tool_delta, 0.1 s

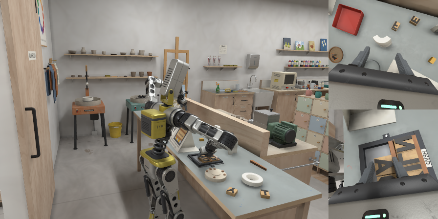R 297 705 1538, -24 73 64, 94 0 35, 49. L 205 490 2162, 29 86 43, 49 25 -84, 70. Base. Camera 745, 1 23 97, 100 -2 0

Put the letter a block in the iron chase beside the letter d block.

R500502501500500500490 L500500500
